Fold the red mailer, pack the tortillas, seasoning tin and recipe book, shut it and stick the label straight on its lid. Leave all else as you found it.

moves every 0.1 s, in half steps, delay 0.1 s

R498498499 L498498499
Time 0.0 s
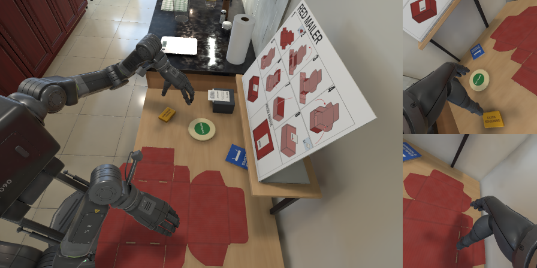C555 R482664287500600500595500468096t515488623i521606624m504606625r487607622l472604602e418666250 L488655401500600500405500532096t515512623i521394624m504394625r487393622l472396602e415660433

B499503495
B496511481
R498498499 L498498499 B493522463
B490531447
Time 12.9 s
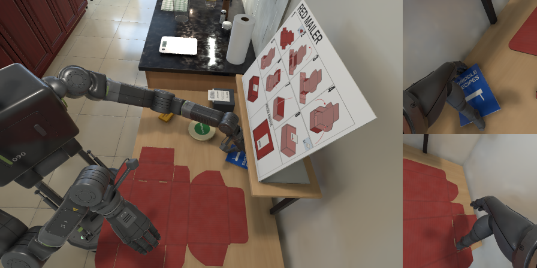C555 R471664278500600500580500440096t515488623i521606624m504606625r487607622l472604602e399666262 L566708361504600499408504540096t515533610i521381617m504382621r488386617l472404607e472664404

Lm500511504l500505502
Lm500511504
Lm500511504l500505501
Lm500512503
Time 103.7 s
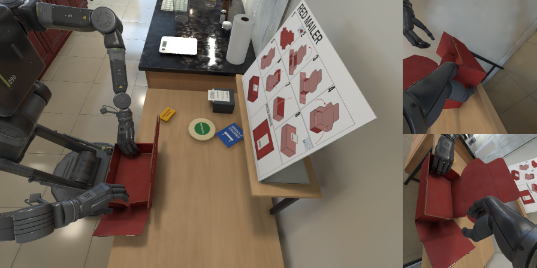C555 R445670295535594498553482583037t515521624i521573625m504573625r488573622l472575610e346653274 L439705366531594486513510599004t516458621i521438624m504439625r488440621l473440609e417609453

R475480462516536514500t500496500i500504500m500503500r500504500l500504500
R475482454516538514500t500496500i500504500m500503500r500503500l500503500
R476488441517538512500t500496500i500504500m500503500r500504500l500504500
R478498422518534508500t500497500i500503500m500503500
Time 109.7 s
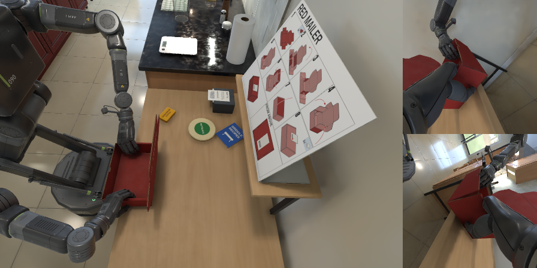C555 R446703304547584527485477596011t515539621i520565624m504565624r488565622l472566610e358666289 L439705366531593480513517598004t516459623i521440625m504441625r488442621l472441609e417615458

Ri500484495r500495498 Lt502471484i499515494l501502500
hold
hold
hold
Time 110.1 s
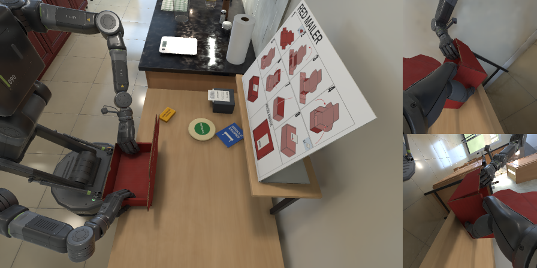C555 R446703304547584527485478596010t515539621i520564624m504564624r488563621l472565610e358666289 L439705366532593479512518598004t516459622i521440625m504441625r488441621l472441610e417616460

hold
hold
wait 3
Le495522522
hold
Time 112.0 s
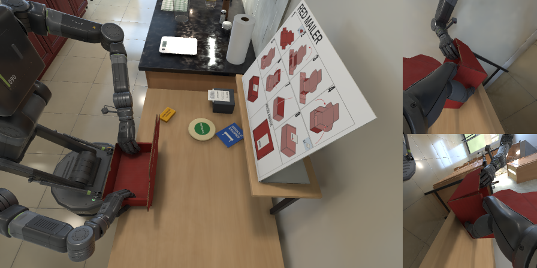C555 R446703304547584526485478596009t515539621i520563624m504563624r488563621l472565610e358666289 L439705366532593479513518598004t516459622i521440625m504441625r488442621l472441610e410636469

Lt502472486
Lt503470484i499514494r501504499
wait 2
B503501498
Rt506521490 B511503491
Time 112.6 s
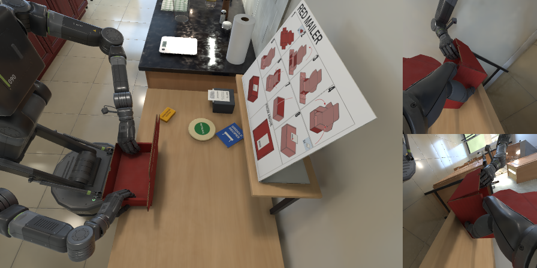C555 R446703304547584526485478596008t515539621i520563624m504563624r488563621l472565610e358666289 L439705366532593479513518598004t516459622i520440624m504441625r488442622l472441609e408640470

B525505480
Lt502473487i500512496m500507497 B538508470
Lt503470484i500514495m501508496r500505498l501502499 B549510462
B556512457
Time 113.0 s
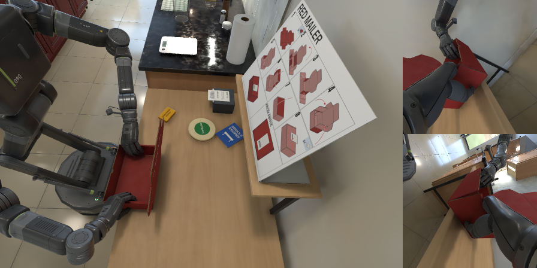C555 R449703301549584524490478597008t516540621i521562624m504562623r488562621l472565610e361666290 L446704363531592477518518597004t516459623i520440624m504441625r488442622l472441609e420640468

Lt502473487i499512496m501507497r500504498 B558512455
Lt501479490i499509497m500505497 B555511456
L494498499t501476488i499510496 B550510460
Lt502472486i500512496m500506497 B541508468
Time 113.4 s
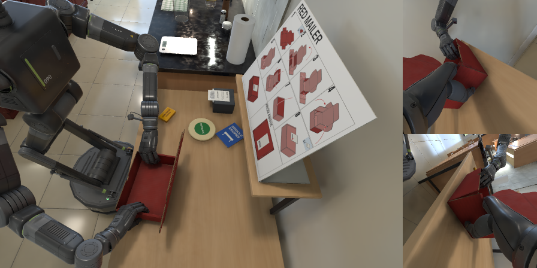C555 R461703291551584517502479598008t516540621i521562624m504562623r488562621l472565610e371666291 L465705353527592473530518594004t516460623i520440625m505441625r487442622l472441609e452640461

Lt503469483i500513495m500507496 B529506478
B515503488
Lt503470484m500507497
Rt505520491
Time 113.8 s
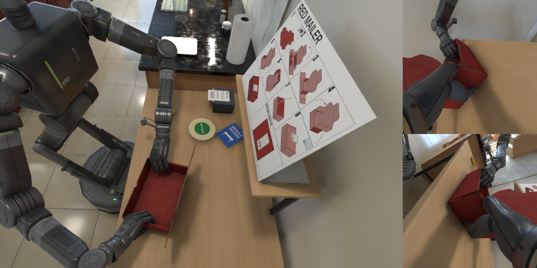C555 R467703284552584514510479597008t516540621i521562624m504562623r488562621l472565610e376666291 L476705346525593471536518591004t516459622i521441624m504442624r487442621l472441609e470640455

hold
hold
Lt502471485
Lt501478490i499509497m500505498r501503499l501501500
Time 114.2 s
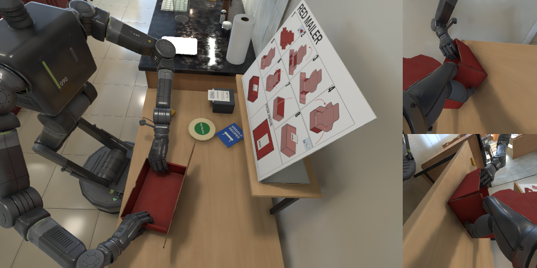C555 R466703284552584514509478597008t515540621i521562624m504562623r488562621l472565610e376666291 L474705346525592472536518591004t516459622i521441624m504441625r487442621l472441609e469640454

Lt501477489
Lt502472486i499511496m500506497
Lt503469483i499513495m500507496r500504498l500502499
hold
R501498503500500500500 L501498503500500500500
R514498508500498500500 L506498507500498500500t503470484
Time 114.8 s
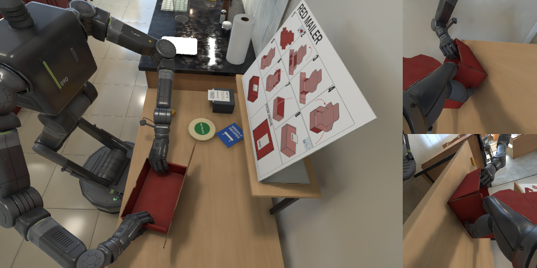C555 R466703284552584514510479597008t515539621i521562624m504562623r488562621l472565610e376666291 L474705346525592472536518591004t516459622i520440624m504441624r488442621l472441609e470640454

R533498519503494499500t505522491i500486495m501492497l500498500 L511498514497496501500
R558498533504488500500l500496500 L520498524496494500500
R576496545504484500500 L528496530496492500500
R588496553504482500500t505523490i499489496m500494498r500498500 L534496533494490499500
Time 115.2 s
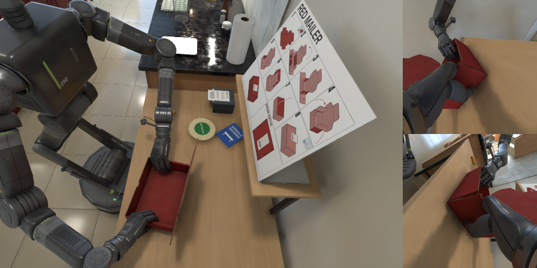C555 R471703286551585514507480598004t516540621i521559623m504559623r488561620l472564610e382666291 L477705348526593474533516593004t515459622i520440625m503441624r487442621l472441609e470639456

R593496557503482499500l501497499 L534496533494490499500
R594496558503482499500t505525489l501498499 L531496529494492499500
R592496559503482499500i499491497 L529496528494492499500
R581498554504484500500r500498499 L527494528494492499500
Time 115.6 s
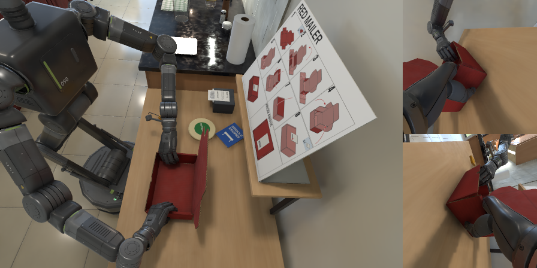C555 R488703295549585519496480598005t515538622i521557623m504558623r488560621l472562609e401661295 L484704356528593477526516595004t517460623i519441624m504443623r488444620l473442608e469639463

R566498548502486501500t506524490i500493497m500496498l500498500 L527494528494492499500
R542498539497492501500t503511496i500497498m500498499r500499500l500499500 L527494528492494499500t500468483m501503499
R520496529489496500500t500499500i500500499m500499500r500499500 L527494528492494499500
R504500521483500499500i500501500m500501500r500501500l500501500 L523494526493494497500
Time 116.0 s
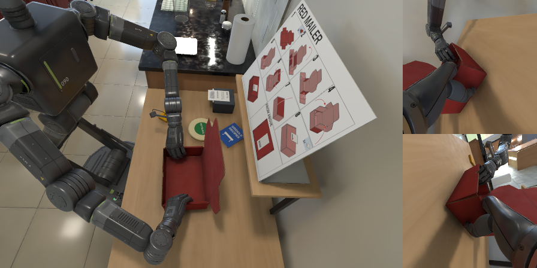C555 R501702302547585523487480597005t515539622i521558623m504559623r487561621l472563610e419651301 L491704363530593480518515597004t517461623i519441624m504444623r488445620l473442608e469639468

R498498514481500498500t500498500m500501500r500502500l500502500 L517494521495496498500t501467482i501512496
R497504507485502500500t500498500i500501500m500502500r500503500l500503500 L509494513495498498500
R499510502t500496500i500502500m500504500r500504500l500504500 Lt501472485i500511496
R498524499t500492501i500507501m500507501r500505500l500506500 L501496503496500500500t501470484i500513495m500507497r501505498
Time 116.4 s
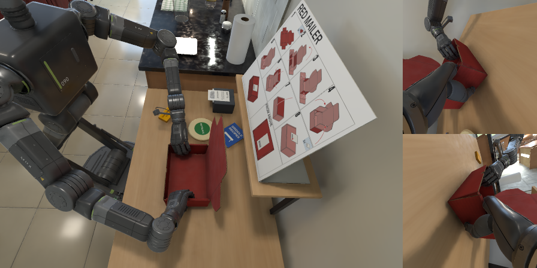C555 R502703305547587514487492599009t515536622i521561624m504561623r487562621l473565609e415655301 L495704367532593480514516598004t516459622i521440625m504441625r487442621l472441609e468638472

R500530500t500492501i500509501m500508501r500505501 Lt501469483
R497536501t500493501i500509501m500504501 Li500513495
R497542501t500496501i500503501
R496542498t500497501i500498501m500500501r500501500
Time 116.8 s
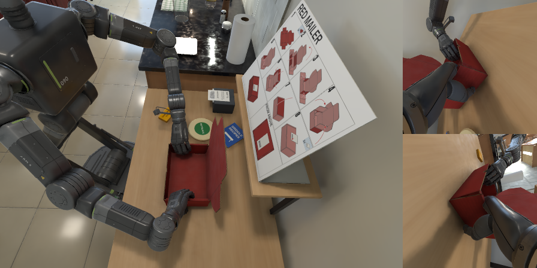C555 R502705305547588513488492599026t515528623i521570625m504568624r487568622l473570609e416654302 L496704367532593480514517598004t516459623i521440625m504441625r488442621l473441609e468638472

R496542498499498497500
R496536498 L500498500
R496528498
R497518497501500494500
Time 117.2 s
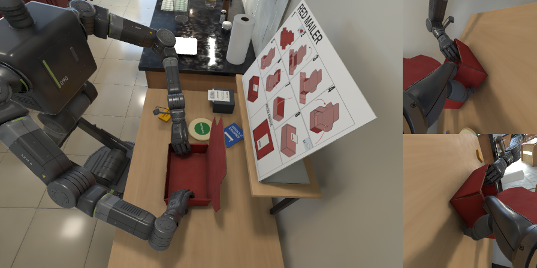C555 R502705305545588513487492599028t515525624i521568626m504569625r487569622l473570609e418653302 L495704367532593480514516598004t516459623i521440625m504441625r488442621l473441609e468638471

R497506497502500495500t500501500i500498500m500499500r500499500l500499500
R497500497507500494500t500504499i500497499r500498500l500498500
R497498497511498494500t500501500i500498500l500499500
R498498495514498493500t500502500m500498500r500496500l500496500
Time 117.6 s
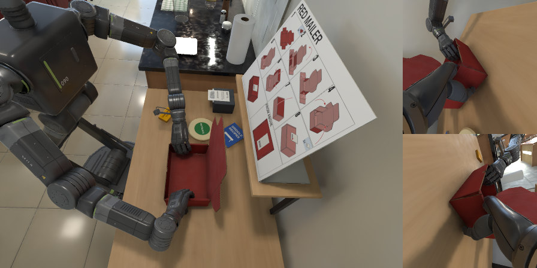C555 R502705305545588514488490599026t515526624i521566626m504568625r487568622l473570609e417654302 L496704367532593480514517598004t516459623i521440625m504441625r488442621l473441609e468638472

R496498494515498496500t501510498i500494499m500497499r500496500l500496500
R495500496514500498500t500502500i500499500m500497500r500497500
R495498496512500497500t500502500i500497500m500499500r500496500l500496500
Rt501511497i500493498m500497499l500496500
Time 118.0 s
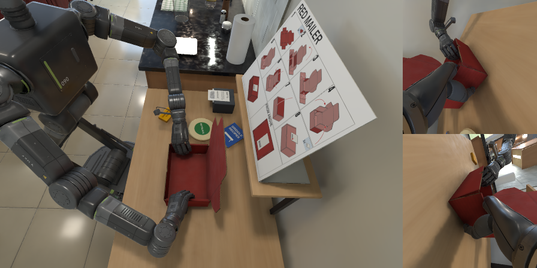C555 R502704305546586521487483598018t515532623i521563625m504566625r487564622l473566610e419652302 L496704367532593480514517598004t516459623i521440625m504441625r488442621l472441609e468638472

Rt503525490i500485495m500493497r500497500 Lm500506497r500506498l502502500
hold
Rt503522489i499486495m501494498l500498499
Ri499486494r501495498
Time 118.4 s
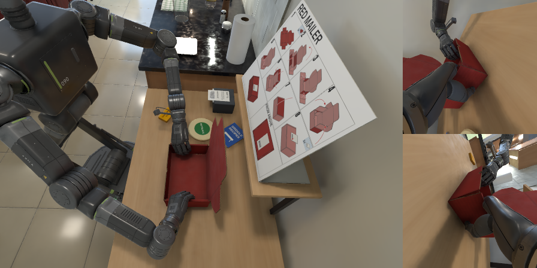C555 R502704305547585523488480597005t516540621i521559624m504560623r487561622l473563610e419652302 L496704367532593480514516598004t516459622i521440625m504441624r487442621l473440609e468638471

Rt503524488i499483493m500493498l500497499
Rm500493498 Lr501507497l500502499
Ri499483494
R495500496501498498500 L496500505498502499500
R496502494489498500500 L497502507503502499500
R495506491480498500500 L496506509509500500500
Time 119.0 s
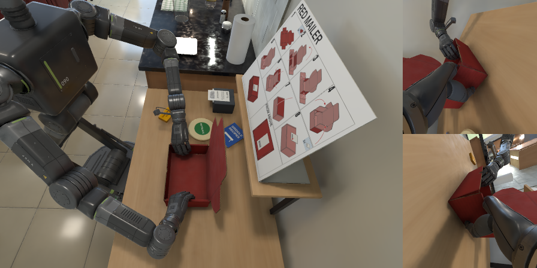C555 R502704305547586522487482597004t516540621i520559625m504559624r488560621l472562609e419652302 L496704367532593481514515598004t516459622i521440625m504441624r487442621l473440609e468638471

R495514491476500500500 L498514510513500499500
R494524489477502498500t502522489i500481492m500493497l501498500 L498522510515500500500
R495534487480502500500 L499528513515500500500t501472484i499516494m501508497
R496540485485500500500t503522488i500481492l500499500 L499534513514498502500
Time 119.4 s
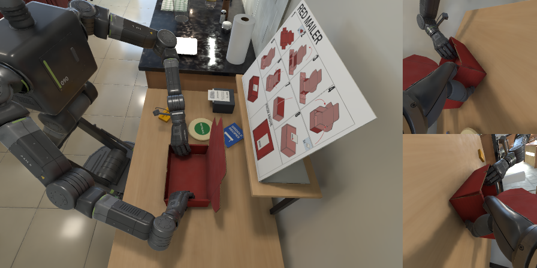C555 R502704304547587510486496599003t516542621i520561625m504560624r488560621l473560609e416654302 L496705367532594488515508599003t515457622i521438625m504439625r487441621l473441609e469637469

R496542485 L501534513
R495542487493502501500 Lt505474486i500519493m500510496r501504499l500501500
R495540487
hold
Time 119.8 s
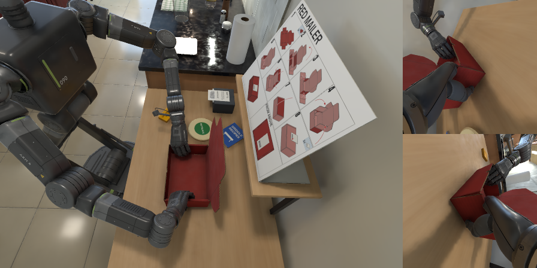C555 R502705304547588508486499599003t516543620i521562625m504561624r488560621l472560609e417654302 L495705367533594490515505599003t514456621i520437625m504439625r487440621l473441609e470637467

hold
R495544487 L501538512
R495548487 L501544512
R495550487 L501552513
R495554487 L501558513
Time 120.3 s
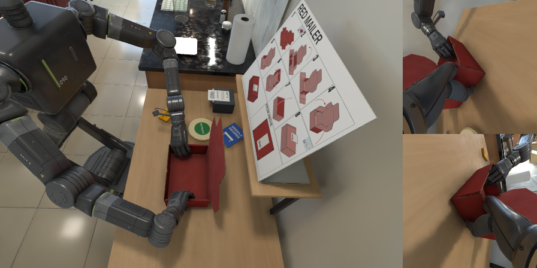C555 R502705304547588508486499599003t516543620i521562625m504561624r488560621l472560609e417654302 L495705367533594489515506599003t515456621i521437625m503439625r487440622l472441609e470637467

hold
R495554487496502500500
hold
hold
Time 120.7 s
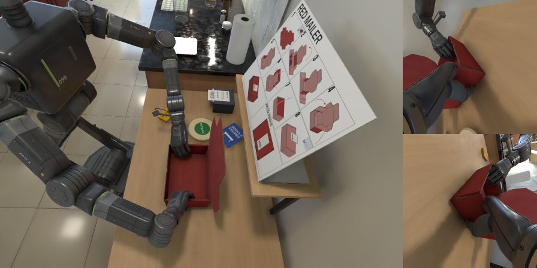C555 R502705304546588508486498599003t516543620i521562625m504561624r488560621l472560609e418653302 L495705367533594488514507599003t514456621i520438625m503439625r488440622l472441609e469637467

hold
R495544487498502499500 L501546512507500503500
R494534489501502498500 L501534512504500502500
R495522491505502498500 L500518509499500502500e497502516
R495510491510502498500 L499504506493498501500e497498521
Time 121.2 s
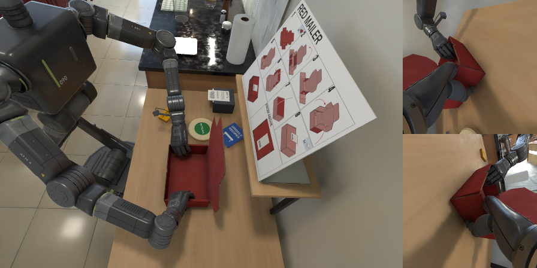C555 R502705304546588510486496599003t515543620i521561625m504561624r488560621l472560609e418653302 L496705367533594487515508599003t515456621i521438625m503439625r488440622l472441609e469637467

R495502491519502497500 L499494506484500502500
R495496487525502498500 L500488509475500502500
R496494485528500497500 L499488513471500500500
R497494483524500495500 L494490517471500500500
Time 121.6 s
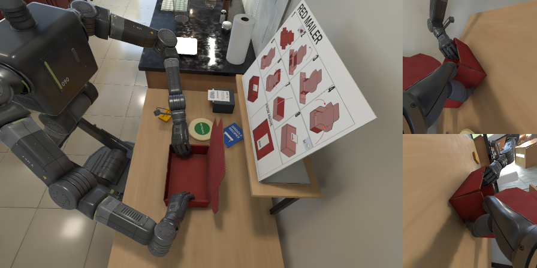C555 R502705304545587520488484598003t516542621i521560625m504560624r488560621l473561609e418653302 L496704367532592479514518597004t514459622i521440625m503441625r488441622l472439609e469637471

R493498486506500496500 L490498517489504500500
R488502488486498496500 L486504516508506501500
R483508488477496498500 L482512511517508501500
R487518490477496498500 L487518509520506500500
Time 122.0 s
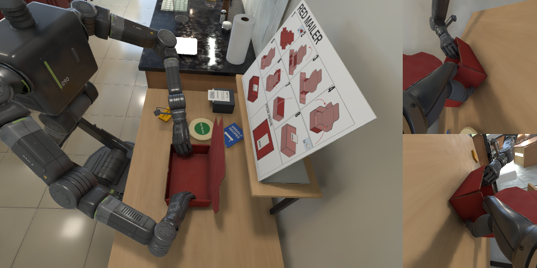C555 R503704304547587517488487598003t516543620i521561625m504561625r488561621l473562609e419653302 L497704367532593482512515598004t514458622i521439625m503440625r488440622l472439609e468638472

R493528490480498500500 L494526508517504501500
R494538489483500499500 L497532512515502500500i499519492m501510495r500505498
R494540489 L496534514513500501500
L498534514
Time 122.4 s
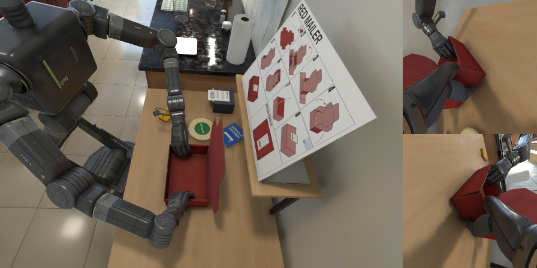C555 R502705304546588508486499599003t516544620i521562625m504561624r488560621l473560609e417654302 L496705367533594490515506599003t514457622i521438625m503440625r487441621l472441609e470636467

R495540487
hold
hold
R495544487 L499538513
R495546487 L499546513
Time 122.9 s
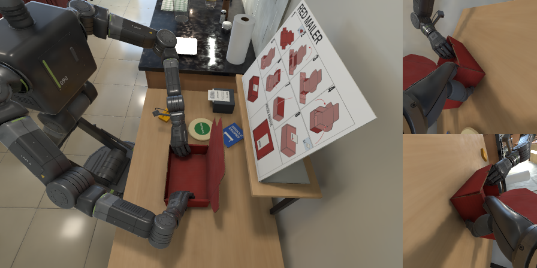C555 R502705304546588508486498599003t516544620i521562625m504561624r488560621l472560609e417654302 L496705367533594490515505599003t514456622i521438625m503439624r487441621l472441609e470636467

R495550487 L501552513
R495552487 L501556513
R495554487 L501558513i499519493
L500558515509498504500
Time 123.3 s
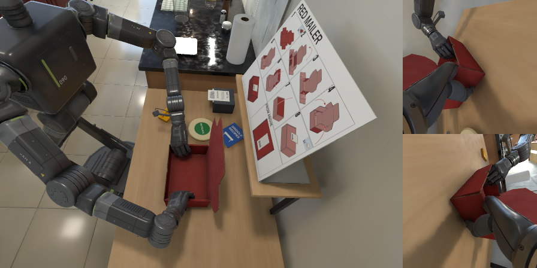C555 R502705304546588508486498599003t516544620i521562625m504561624r488560621l472560609e418653302 L496705367533594489515507599003t514457622i521438624m503440624r487441621l472441609e470637466

hold
hold
hold
R494544489496502498500 L501550513507500503500
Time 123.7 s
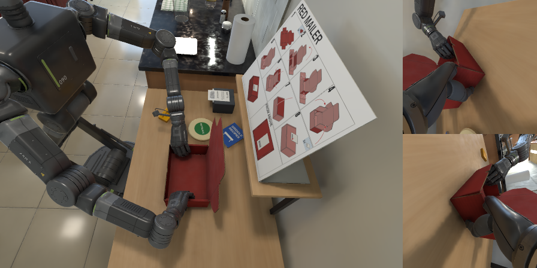C555 R502705304546588508486498599003t516544620i521562625m504561624r488560621l472560609e419653302 L495706367533594489514507599003t513457622i519438624m503440624r487441621l472441609e470637466

R496532489501502498500 L501544513
R495520491506502496500 L501534512504500502500
R496508494511502496500 L500524509502498501500
R496500498515502496500 L500514509497498501500
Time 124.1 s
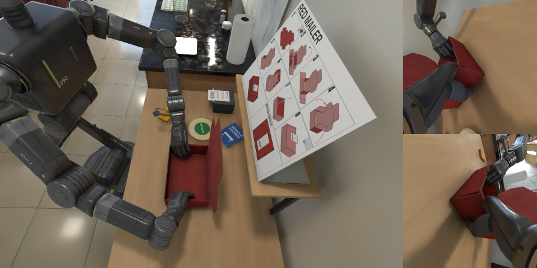C555 R502705304546588511487494599003t516543620i521561625m504561624r488560621l472560609e418653302 L496706367532594488515508599003t513457622i519438624m503440624r487441621l472441609e470637467

R496498500517500497500t502517493i499485495m501494498r500498499 L499504506495500502500
R496496500511500496500t501507498i500496499m500499500r500499500 L500494504493500501500
R497496501502500496500t500501499i500502500m500501500r500501500l500499500 L499488502491500500500
R497496503495500496500t500500499i500503500m499502500r500501500l500501500 L497486501489498500500
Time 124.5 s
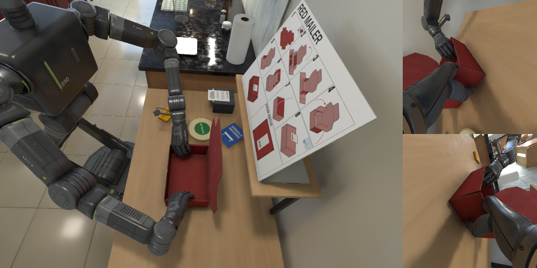C555 R502704304546587517488487598005t516541621i521561625m504560625r488560621l472561609e418654302 L496705367531594484515512598003t514457622i520438625m503440625r487440622l473440609e469637470

R496498505495498498500t500502499i500500499m500500499r500499500l500499500 L496492500487498499500
R498498505495500498500t500502500i500499500m500500499r500500499l500501500 L496496500489500500500i500517494m501509497
R499502506495500498500t500498500i500503500m500503500r500503500l500503500 L498496499
R498512505496500498500t499490501i500507500m500508500r500508500l500508500
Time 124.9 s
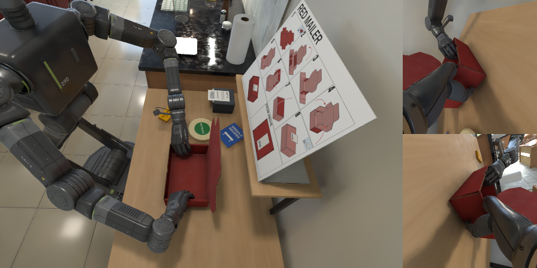C555 R502704304547587514487491599007t516540621i521563625m504562624r488561621l473561609e416655302 L496704367532593481514516598004t514459622i520440625m504441625r487441622l473440609e468638471

R497524503t499485502i500507500m500507501l500508500
R497532503t499486503i500503500m500503501l500507500
R497540503t500493502
R496542500
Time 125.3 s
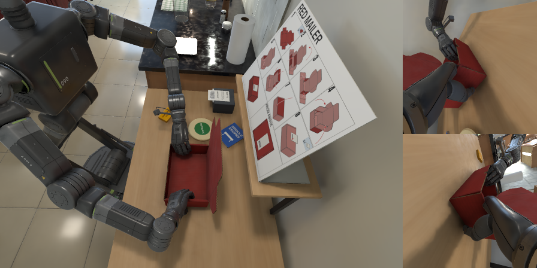C555 R502705305547587514487491599028t515526624i521569625m503569625r488568621l473570609e416655302 L496704367532593481514515598004t514459623i520440625m504441625r487441622l473440609e469638471

R496540500
R496534500
R497526501
R497514501500500496500
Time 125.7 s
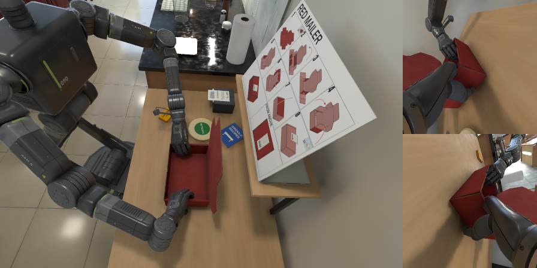C555 R502705305545588514487491599028t515525624i521569625m503568625r488569621l473571609e418654302 L496704367532593481513515598004t514459623i520440625m504441625r487441622l473440609e469638471

R497504501502500495500t500502500i500498500m501498500r500498500l500498500
R498500499507500494500t500507499i500497499
R499498497510500493500t500502500i500498500m500498500
R499498497513500495500t500503500i500498500r500497500l500496500
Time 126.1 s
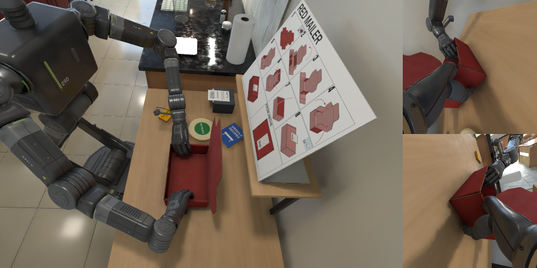C555 R502705305545588516487488598023t515529624i521566625m504566625r488567621l473569609e417654302 L496704367532593481514516598004t514459623i520440625m504441625r487441622l473440609e469638471

R497498497515500496500t501511497i500494499m500496499r500496500l500496500
R497498497512500497500t500502501i500497500m500496500l500496500
R496498498510500498500t500504499i500498499m500498499r500496500l500496500
Rt501512496i500493498m500497499
